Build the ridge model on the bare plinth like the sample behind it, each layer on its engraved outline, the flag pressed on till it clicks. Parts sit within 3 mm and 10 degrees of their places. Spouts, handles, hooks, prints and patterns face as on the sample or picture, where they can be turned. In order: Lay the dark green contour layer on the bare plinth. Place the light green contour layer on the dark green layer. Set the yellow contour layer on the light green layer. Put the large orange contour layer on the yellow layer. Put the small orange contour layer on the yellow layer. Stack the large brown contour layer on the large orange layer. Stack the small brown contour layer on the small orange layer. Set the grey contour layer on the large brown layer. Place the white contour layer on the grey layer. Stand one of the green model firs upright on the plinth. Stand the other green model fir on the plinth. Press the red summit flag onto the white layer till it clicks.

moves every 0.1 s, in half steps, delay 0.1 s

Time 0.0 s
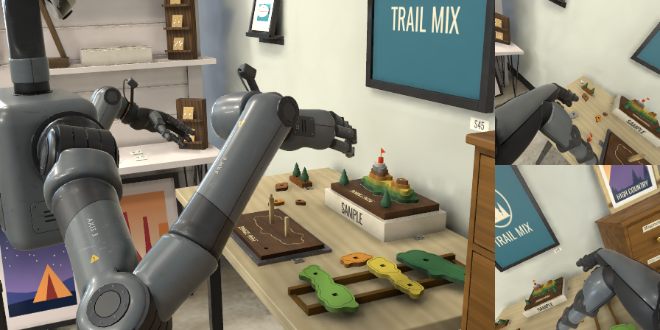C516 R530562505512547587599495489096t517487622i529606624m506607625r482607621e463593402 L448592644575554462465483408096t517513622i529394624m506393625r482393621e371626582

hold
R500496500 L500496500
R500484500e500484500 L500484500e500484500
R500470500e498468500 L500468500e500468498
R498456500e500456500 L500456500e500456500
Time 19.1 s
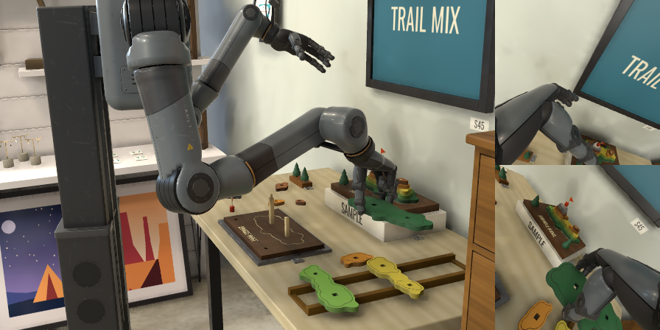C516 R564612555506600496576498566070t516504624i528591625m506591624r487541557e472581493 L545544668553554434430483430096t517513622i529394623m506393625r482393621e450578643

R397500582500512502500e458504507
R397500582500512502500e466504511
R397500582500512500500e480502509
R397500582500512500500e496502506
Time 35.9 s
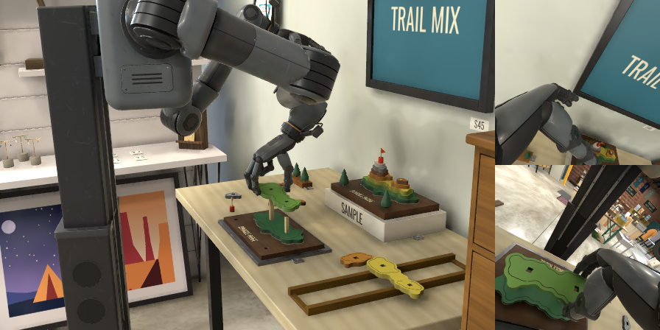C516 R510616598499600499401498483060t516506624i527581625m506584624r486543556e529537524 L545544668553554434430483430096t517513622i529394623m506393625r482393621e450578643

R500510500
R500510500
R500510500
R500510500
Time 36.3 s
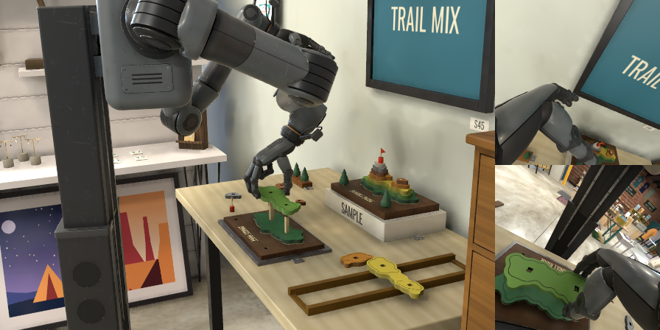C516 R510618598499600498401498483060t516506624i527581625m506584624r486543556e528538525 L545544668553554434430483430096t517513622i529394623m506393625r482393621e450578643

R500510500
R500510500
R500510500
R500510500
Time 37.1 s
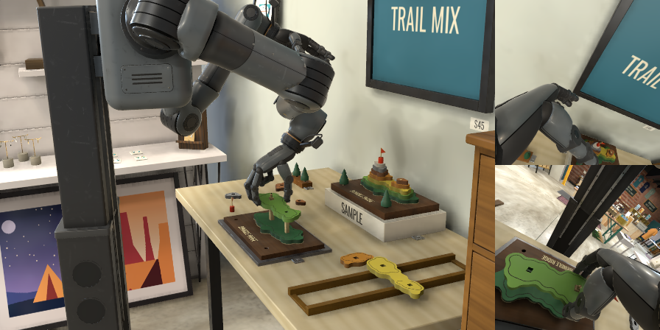C516 R510623598499600498401498483060t516506624i527581625m506584624r486543556e527541526 L545544668553554434430483430096t517513622i529394623m506393625r482393621e450578643

R500510500
R500512500
R500512500
R500510500
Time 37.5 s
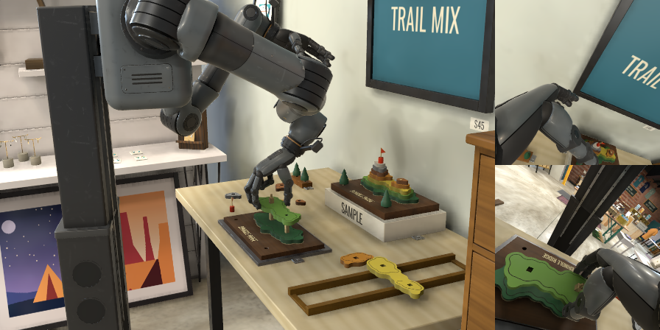C516 R510625598499600498401498483060t516506624i527581625m506584624r486543556e526542527 L545544668553554434430483430096t517513622i529394623m506393625r482393621e450578643

R500510500
R500510500
R500510500
R500510500
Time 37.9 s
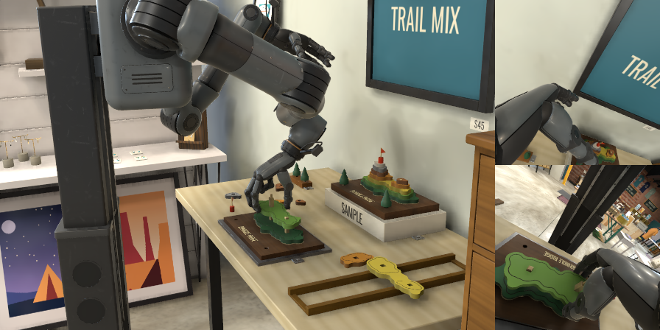C516 R510627598499600498401498483060t516506624i527581625m506584624r486543556e525543528 L545544668553554434430483430096t517513622i529394623m506393625r482393621e450578643

R500510500
R500510500
R500510500
R500510500
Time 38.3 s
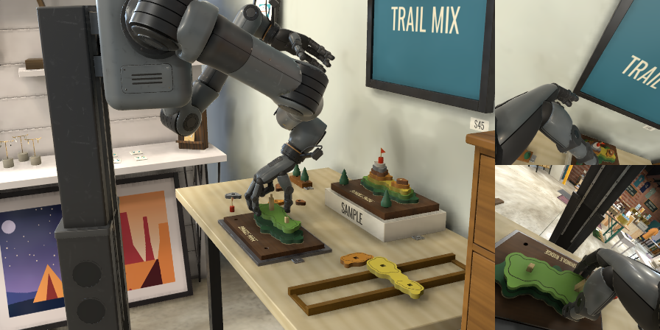C516 R510630598499600498401498483060t516506624i527581625m506584624r486543556e524544528 L545544668553554434430483430096t517513622i529394623m506393625r482393621e450578643

R500510500
R500510500
R500510500
R500512500
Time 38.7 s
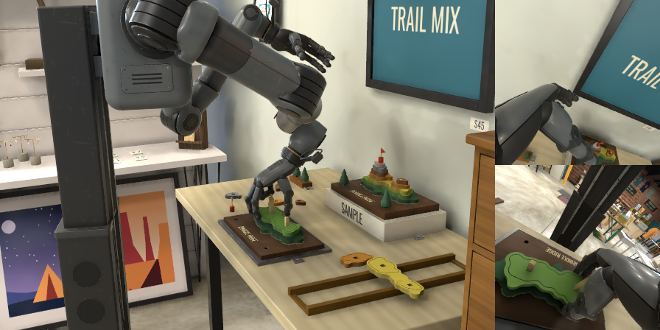C516 R510632598499600498401498483060t516506624i527581625m506584624r486543556e523545529 L545544668553554434430483430096t517513622i529394623m506393625r482393621e450578643

R500510500
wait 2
R500500500t502516499i499490499m500494499
R500498500t500502500i500499500m500499500
Rt500499500i500501500m500501500
R500496500t500499500i500502500m500502500
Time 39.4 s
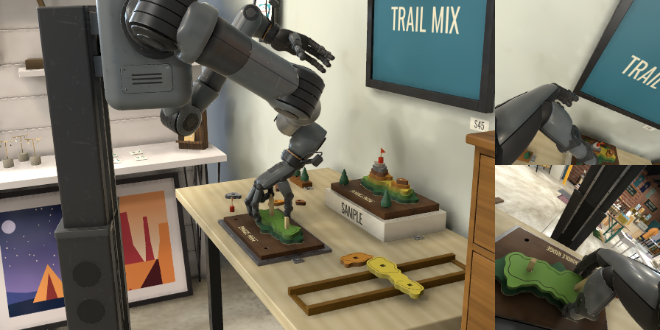C516 R510633598498600498401498483061t516505623i527581625m506584624r486543556e522546530 L545544668553554434430483430096t517513622i529394623m506393625r482393621e450578643

Rt500499500i500502500m500502500e504492502
Rt500498500i500502500m500503500
Rt500495500i501509500m500506500r500499503
Rt501497500i501508500r500499505
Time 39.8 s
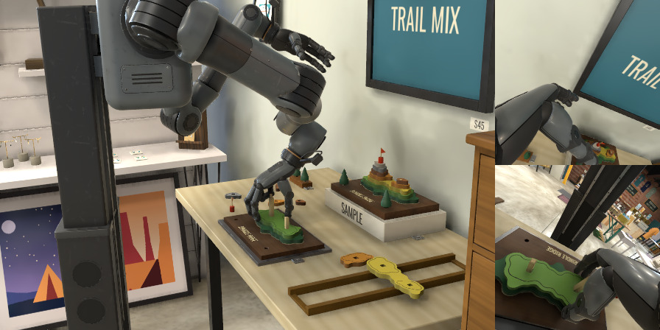C516 R510633598499600498401499483066t516503623i527584625m506587624r486543556e523545530 L545544668553554434430483430096t517513622i529394623m506393625r482393621e450578643

Rt501500500r500499505
Rr500499505
R500490498r500499505
R502474498t500503500i500498500m500498500r500498505
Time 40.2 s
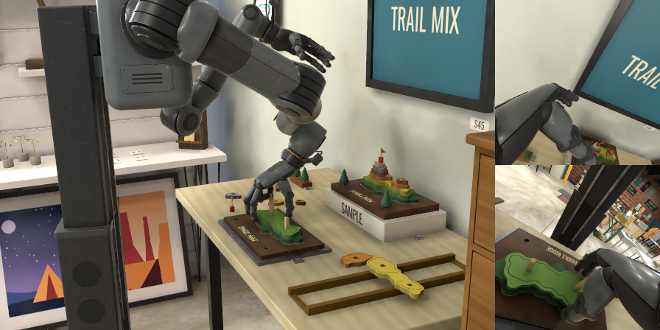C516 R510633598499600498401498483074t517501623i528591625m506592624r487542562e523545530 L545544668553554434430483430096t517513622i529394623m506393625r482393621e450578643

R514452486t500505500m500497500r500499503
R527436467t500502500i500499500m500498500
R550448440t500506500i500498500m500497500
R569472418500502500500t500499500i500499500m500500501e529470425
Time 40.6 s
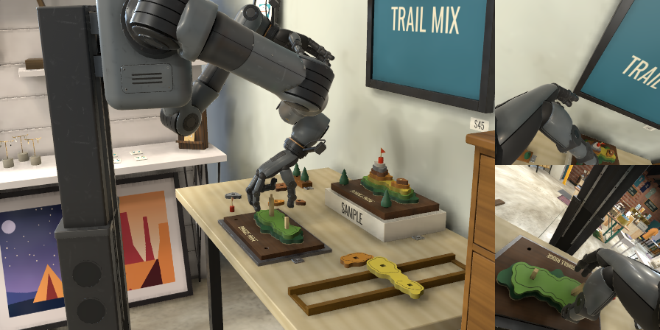C516 R513623595499600498401499483068t517505623i528590625m506589624r487540566e527540523 L545544668553554434430483430096t517513622i529394623m506393625r482393621e450578643

R583490403t500499500e523472423
R585498397m500501500e515478425
R585500397500502502500e508482428
R585500399e504482438
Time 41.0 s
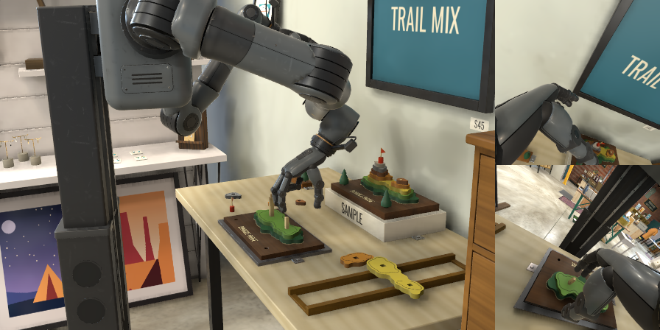C516 R530620575499600499401499484068t517505623i527589625m506589625r487540566e532535507 L545544668553554434430483430096t517513622i529394623m506393625r482393621e450578643

R587500399498502500500
R585500397
R585500397500502498500
R585502399500502498500
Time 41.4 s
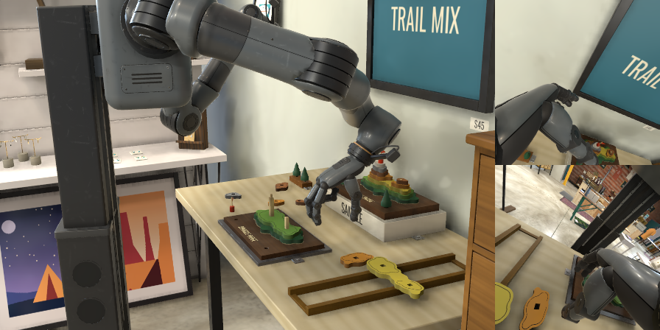C516 R548620553499600499401499486068t517504623i527589625m506589624r487540566e533531494 L545544668553554434430483430096t517513622i529394623m506393625r482393621e450577642

R577506409e499490484
R565514424498502500500
R544534448
R521554473
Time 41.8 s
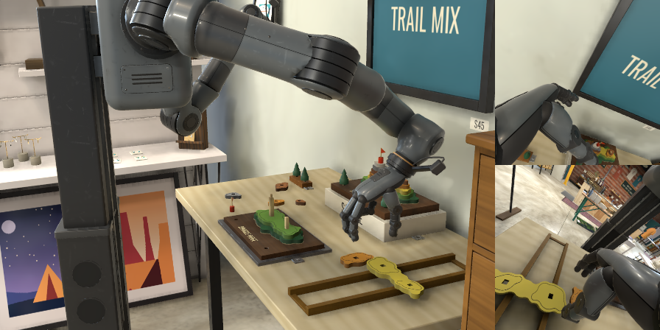C516 R564621533499600499401499487068t517504623i527589625m506589624r487540566e532530490 L545544668553554434430483430096t517513622i529394623m506393625r482393621e450578643

R508552492
R502534500
R498516502
hold
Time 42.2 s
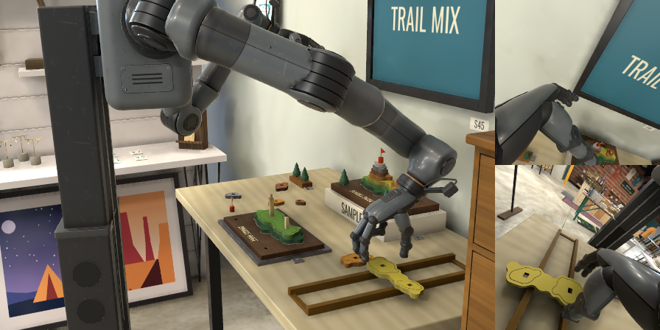C516 R567631529499600499401499488068t517504623i527589625m506589624r487540566e531536496 L545544668553554434430483430096t517513622i529394623m506393625r482393621e450578643

R500500500
hold
hold
hold
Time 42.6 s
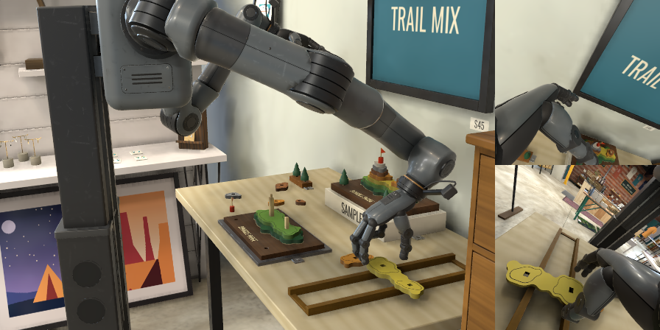C516 R567632529499600499401499488068t517504623i527589625m506589624r487540566e531537496 L545544668553554434430483430096t517513622i529394623m506393625r482393621e450578643

R500508500
R500516500502500500500
R500522500
R500524500t500503500i500498500m500497500
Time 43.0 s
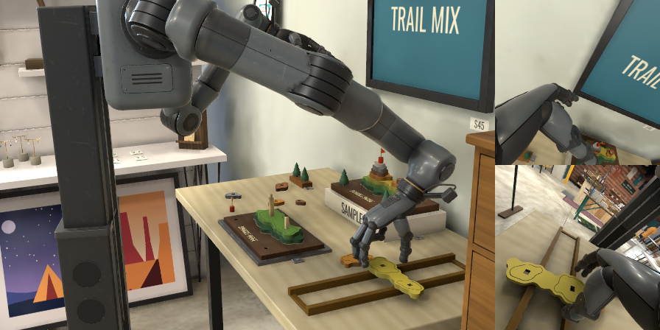C516 R567634529499600499401499488068t517504623i527589625m506589624r487540566e530538497 L545544668553554434430483430096t517513622i529394623m506393625r482393621e450578643

R500518502t500506500i500495500m500495500
R500510500m500495500
Rt500505500i500495500m500495500
Rt500505500m500495500
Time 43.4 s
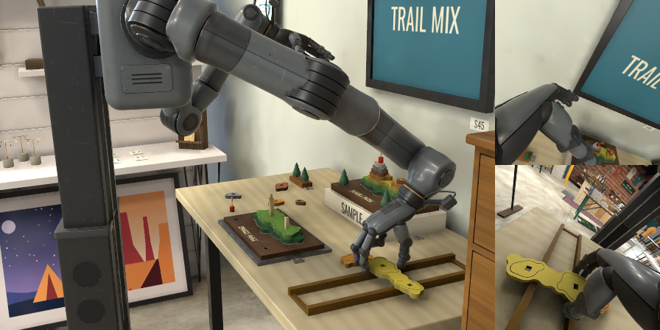C516 R567637530499600499401499488060t517509623i527587625m506585625r487540566e530540500 L545544668553554434430483430096t517513622i529394623m506393625r482393621e450578643

R502504500i500495500m500495500
Rt500499500i499495500m500501500
Rm500501500
R502502500
Ri499494500
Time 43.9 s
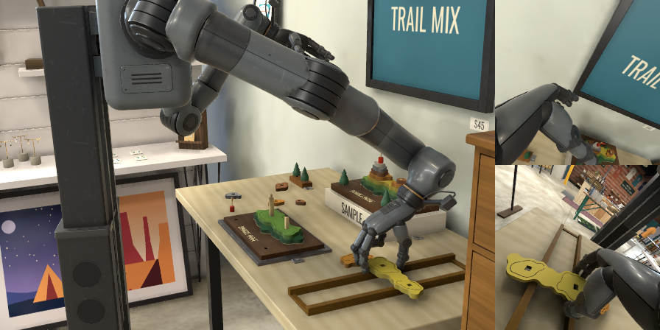C516 R567637529499600499401498488058t517510623i527586624m506584625r487540566e530540500 L545544668553554434430483430096t517513622i529394623m506393625r482393621e450578643

hold
hold
R502500500i499495500
R502498500i499495500
Ri500495500
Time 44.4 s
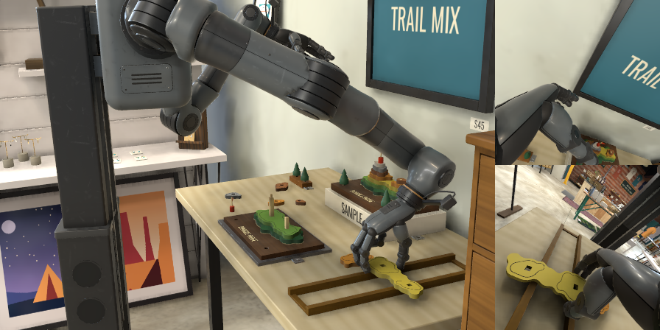C516 R567637530499600499401499488057t517510623i527583624m506584625r487540566e530540500 L545544668553554434430483430096t517513622i529394623m506393625r482393621e450578643

Ri500495500
Rt500505500i500498500m500498500
Rt501517499i500494500m500492499r500500498
Rt502527496i499490498m500488497r500500497
